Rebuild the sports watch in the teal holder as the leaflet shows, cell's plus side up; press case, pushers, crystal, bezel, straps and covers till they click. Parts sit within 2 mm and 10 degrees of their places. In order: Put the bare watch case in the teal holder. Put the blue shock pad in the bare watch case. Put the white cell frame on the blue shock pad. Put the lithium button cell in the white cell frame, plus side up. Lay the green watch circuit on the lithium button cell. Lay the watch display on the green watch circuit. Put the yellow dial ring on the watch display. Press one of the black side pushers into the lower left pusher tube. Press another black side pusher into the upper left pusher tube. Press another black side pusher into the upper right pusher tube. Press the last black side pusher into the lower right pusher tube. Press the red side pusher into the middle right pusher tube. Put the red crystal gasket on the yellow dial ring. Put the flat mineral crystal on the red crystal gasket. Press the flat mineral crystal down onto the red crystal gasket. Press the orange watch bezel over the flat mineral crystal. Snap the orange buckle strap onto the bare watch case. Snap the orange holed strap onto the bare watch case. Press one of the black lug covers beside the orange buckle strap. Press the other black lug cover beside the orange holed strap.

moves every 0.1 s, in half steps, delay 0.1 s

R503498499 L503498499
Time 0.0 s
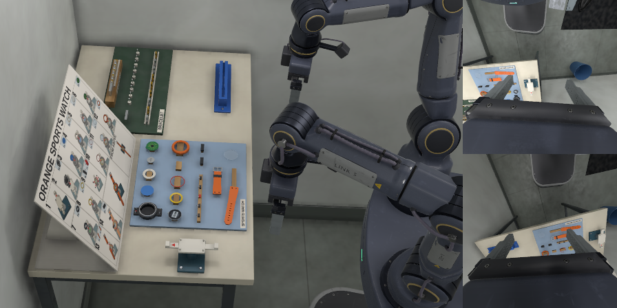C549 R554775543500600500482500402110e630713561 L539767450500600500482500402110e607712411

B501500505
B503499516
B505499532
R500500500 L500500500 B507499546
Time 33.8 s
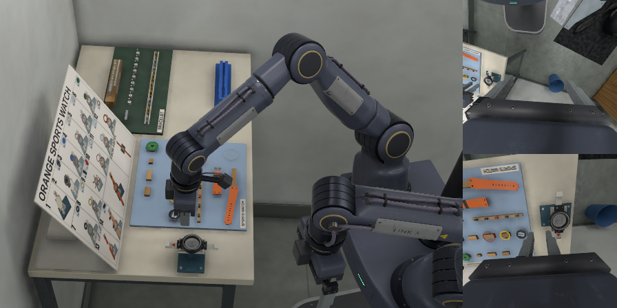C549 R490822484500600500499500400024e549732524 L552767409500600500525500403110e630712403

R456498627500500500513e494512561
R457504626
R458508624500500500503
R459512622
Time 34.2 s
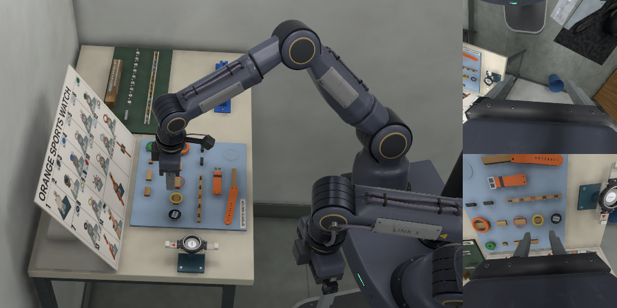C549 R480822512500600500499500400041e549734537 L552767410500600500525500403110e630712403

R459516622
R458522621
R462528612
R467536597
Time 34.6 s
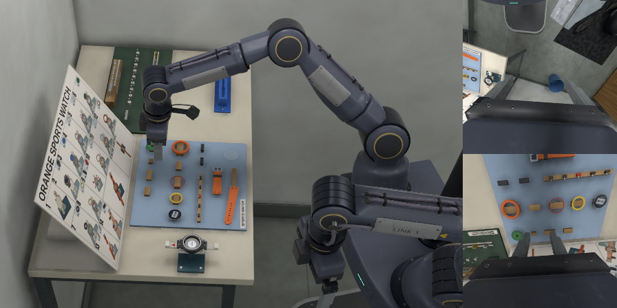C549 R471826538501600499499499400041e545740547 L552767410500600500525500403110e630712403

R474542577
R484540547
R493532524
R498516506
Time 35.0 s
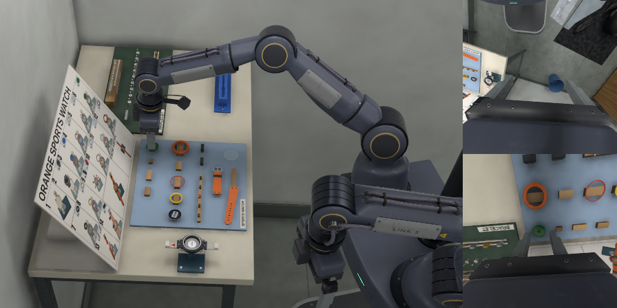C549 R466835552501600499499499400041e540750552 L552767410500600500525500403110e630712403

hold
hold
R503498499
R503500499
R503508499
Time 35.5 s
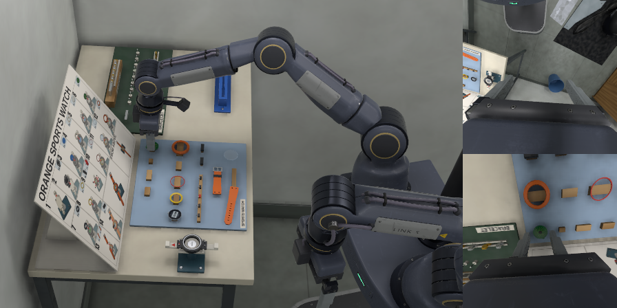C549 R466837553500600500499500400041e539751553 L552767410500600500525500403110e630712403

R503516499
R503516499
R503510499
R503504499
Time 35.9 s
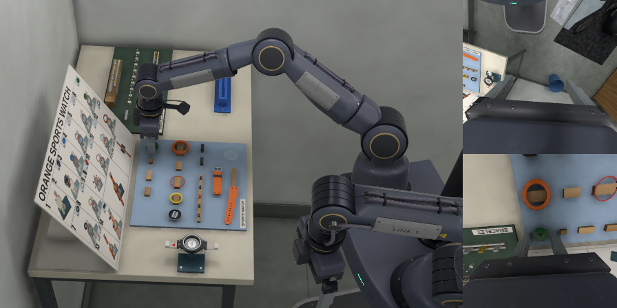C549 R466840553500600500499500400041e539753553 L552767410500600500525500403110e630712403

R503502499
hold
R501498498500500500497
R501498498502500501496
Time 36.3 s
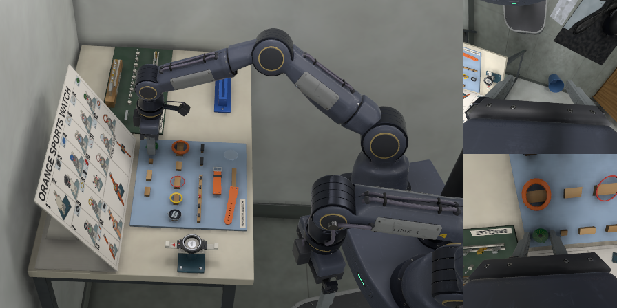C549 R466841553500600500499500400041e539753553 L552767410500600500525500403110e630712403

hold
R503498499500500500497
hold
R503498499500500500497
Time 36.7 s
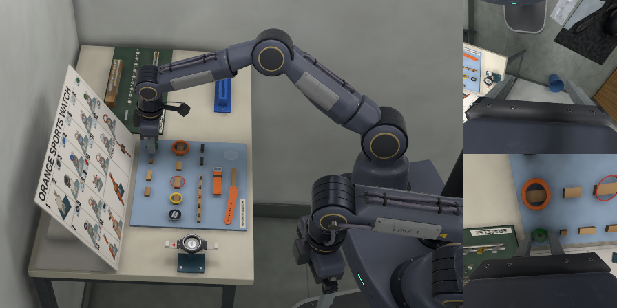C549 R466841553500600500499500400033e539753552 L552767410500600500525500403110e630712403

hold
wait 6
R504498498
hold
R501498498
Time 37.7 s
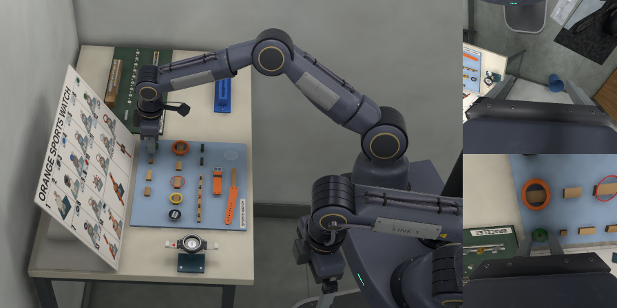C549 R466841553500600500499500400032e539753552 L552767410500600500525500403110e630712403

hold
R503496499
R503484499
R502470497
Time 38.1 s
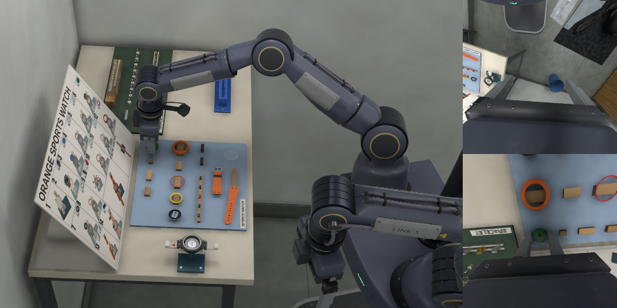C549 R466841552500600500499500400032e539753552 L552767410500600500525500403110e630712403

R510454478499504502500
R520444453500506500500
R531446420500508500500
R541456392500512500500e524452465
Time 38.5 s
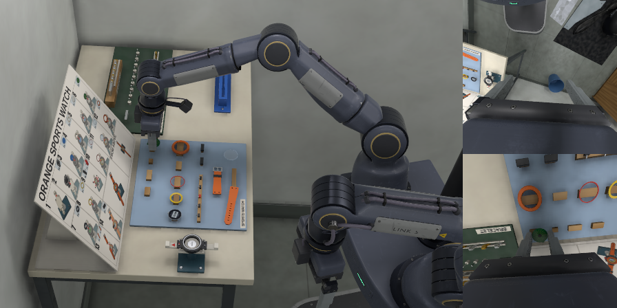C549 R468832548500600500497500400032e542747550 L552767410500600500525500403110e630712403

R544470380500516500500e522458462
R545478378500516500500
R545484378500516500500
R546486376500516500500
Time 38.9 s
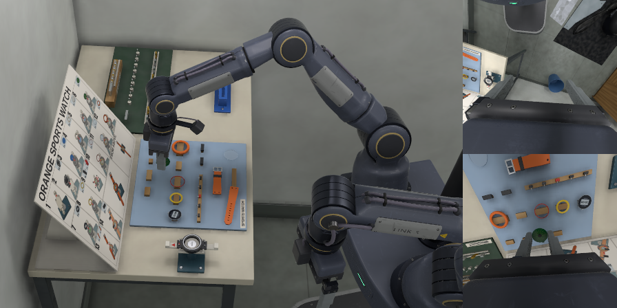C549 R476825523499600500486500401032e547737542 L552767410500600500525500403110e630712403

R547492379498516499500
R548496378498516499500
R546500381500516500500
R543502384500514500500
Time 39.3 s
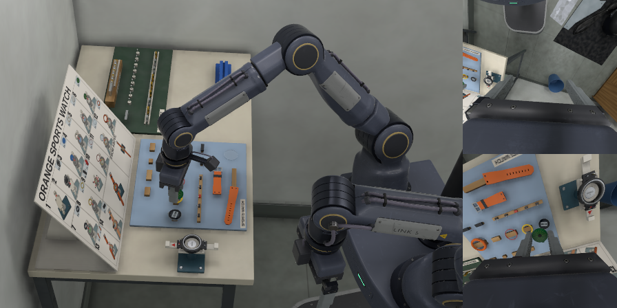C549 R486823496500600500474500403032e549732530 L552767410500600500525500403110e630712403

R539506398500510500500
R531510417498508499500
R523514438497506501500
R515514464
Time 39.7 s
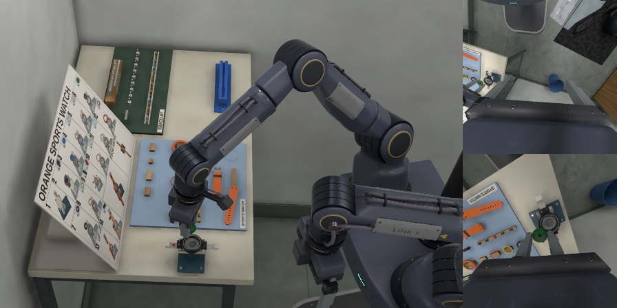C549 R494825473500600501466501406032e550733517 L552767409500600500525500403110e630712403

R509510484500502500500
hold
hold
hold
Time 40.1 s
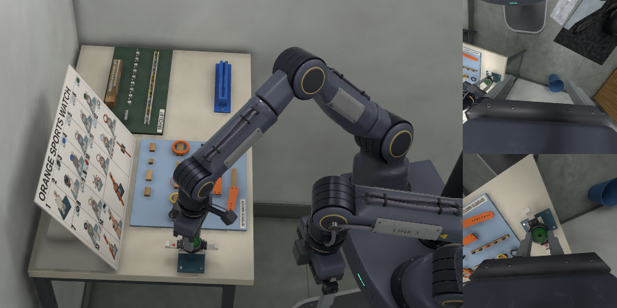C549 R496827468500600501464500407032e550734514 L552767409500600500525500403110e630712403

hold
hold
R502500504
hold
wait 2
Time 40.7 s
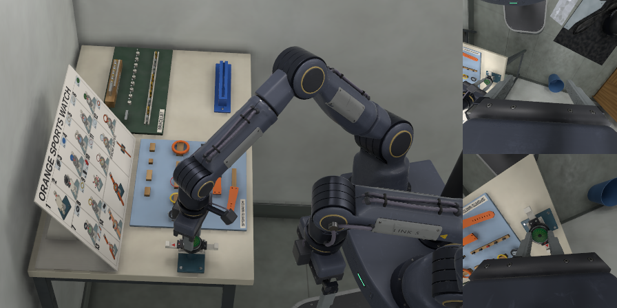C549 R496828469500600500464500407032e550733514 L552767409500600500525500403110e630712403

R499500502
R499502502
R501504503
R502502501500500500505
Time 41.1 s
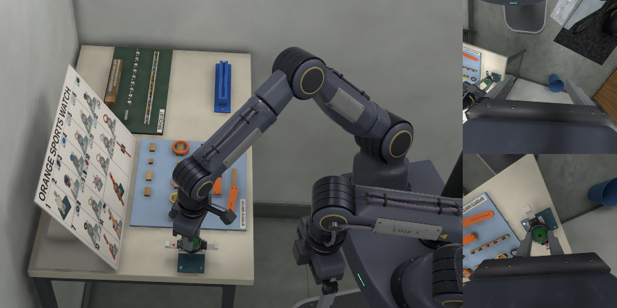C549 R496828469500600500464500407032e549734514 L552767409500600500525500403110e630712403

hold
hold
hold
hold
